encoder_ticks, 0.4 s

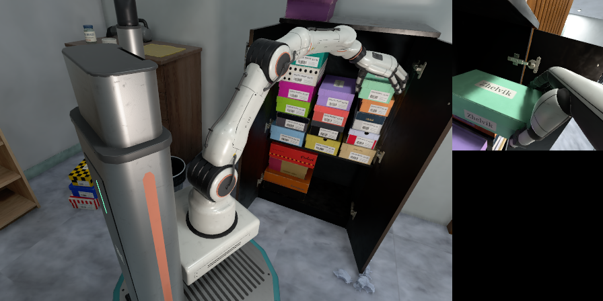R joints -3 26 67 -66 57 77, 864 -89 901, 50 -5 -87, 42 -86 29, 123, tips 21 -9 176, 29 141 179, 5 130 179, -18 131 173, -39 133 153. Torso joints 176. Base. Camera -293 -448 1227, 56 62 -55, 76 -65 4
2019,2347,2811,1298,2702,2929,123,21,-9,176,29,141,179,5,130,179,-18,131,173,-39,133,153,176,0,0,2048

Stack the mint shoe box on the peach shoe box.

2020,2345,2829,1292,2688,2950,108,23,29,179,28,122,183,7,115,178,-18,131,173,-40,135,152,176,0,0,2048
